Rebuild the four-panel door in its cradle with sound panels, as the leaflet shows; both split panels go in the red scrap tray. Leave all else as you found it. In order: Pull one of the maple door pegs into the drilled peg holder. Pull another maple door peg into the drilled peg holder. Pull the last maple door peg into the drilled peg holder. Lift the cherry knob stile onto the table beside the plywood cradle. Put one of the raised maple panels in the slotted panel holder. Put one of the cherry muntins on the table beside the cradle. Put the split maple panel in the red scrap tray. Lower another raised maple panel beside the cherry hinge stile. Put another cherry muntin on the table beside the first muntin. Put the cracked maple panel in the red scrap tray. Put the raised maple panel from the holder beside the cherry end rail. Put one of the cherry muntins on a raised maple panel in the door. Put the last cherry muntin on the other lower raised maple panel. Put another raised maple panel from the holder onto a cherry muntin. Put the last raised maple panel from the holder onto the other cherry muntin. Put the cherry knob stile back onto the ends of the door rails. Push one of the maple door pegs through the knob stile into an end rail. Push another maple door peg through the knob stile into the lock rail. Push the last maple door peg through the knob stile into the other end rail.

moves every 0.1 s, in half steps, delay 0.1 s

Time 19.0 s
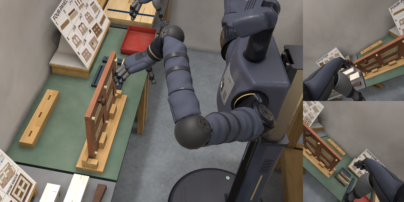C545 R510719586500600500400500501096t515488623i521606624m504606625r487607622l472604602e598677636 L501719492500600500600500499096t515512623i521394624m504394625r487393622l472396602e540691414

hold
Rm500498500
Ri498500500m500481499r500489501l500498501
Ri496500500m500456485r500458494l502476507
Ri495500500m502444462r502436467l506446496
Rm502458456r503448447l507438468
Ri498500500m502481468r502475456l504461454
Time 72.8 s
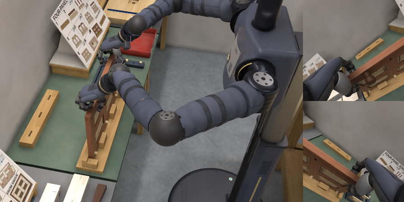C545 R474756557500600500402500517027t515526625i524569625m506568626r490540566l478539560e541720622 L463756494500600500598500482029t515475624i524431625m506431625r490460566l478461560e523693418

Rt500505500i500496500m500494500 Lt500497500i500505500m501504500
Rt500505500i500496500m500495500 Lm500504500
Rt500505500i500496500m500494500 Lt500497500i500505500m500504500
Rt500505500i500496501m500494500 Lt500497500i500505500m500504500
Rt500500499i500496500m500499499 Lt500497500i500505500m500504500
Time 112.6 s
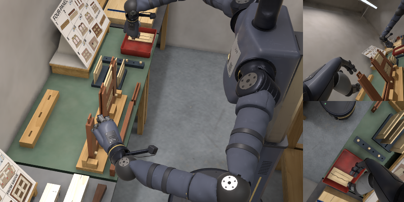C545 R501788665519555581481583448020t515529624i523564625m506565625r490540565l479539560e566714644 L476751464467570564532572438035t515478625i524428626m506428625r491460566l479461560e566715385

R481440421485530518500
R479444419485530518500
R478446416485530520500
R478446416486530521500
R480448417487530519500
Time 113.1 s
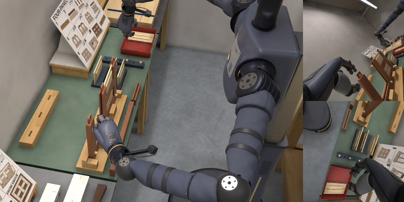C545 R494771640529571564449568448020t515529624i523564625m506565625r490540566l479539560e565709645 L476751464467570564532572438035t515478625i524428626m506428625r491460566l479461560e566715385

R481450415485530518500
R479452414485530518500
R479452414485530518500
R481454415486530521500e479490488
R480456412486530521500e479486488
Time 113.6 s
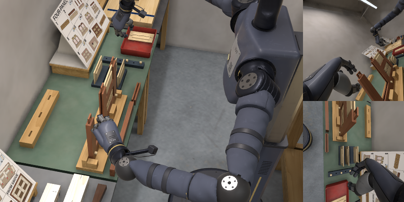C545 R489758616530584545424550458020t515529624i523564625m506565625r490540566l479539560e560707643 L476751464467570564532572438035t515478625i524428626m506428625r491460566l479461560e566715385

R480458411485530518500
R480460411485530518500
R480462411485530520500
R480464411486530521500
R481468409487530519500
